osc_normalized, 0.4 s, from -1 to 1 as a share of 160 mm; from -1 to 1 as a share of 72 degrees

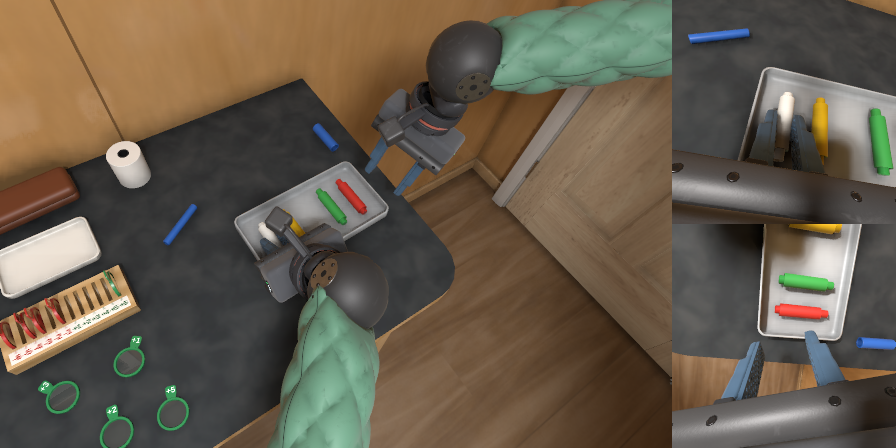R 597 -677 896, 25 11 -96, 90 -40 19, 45. L 740 -555 840, 57 -52 -64, -68 -73 0, 16. Camera 632 -263 1419, 4 -51 -86, -98 -20 8

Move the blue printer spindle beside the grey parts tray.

[-0.001, 0.001, 0.002, 0.000, 0.000, 0.000, 0.19, 0.000, 0.004, -0.002, 0.000, 0.000, 0.000, 0.44]
